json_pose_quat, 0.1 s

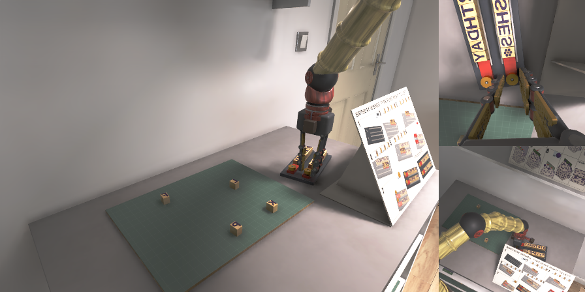R 561 -395 49, 0 0 -100, -100 0 0, 31. Base. Camera 307 345 445, 59 -70 -40, -77 -64 -1
{"arm": {"position": [0.561, -0.395, 0.049], "rotation": [0.001, 0.706, -0.708, 0.001], "gripper": 0.031}, "base": [0.000, 0.000, 0.000]}

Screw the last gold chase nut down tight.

{"arm": {"position": [0.561, -0.395, 0.050], "rotation": [0.001, 0.829, -0.560, 0.000], "gripper": 0.018}}
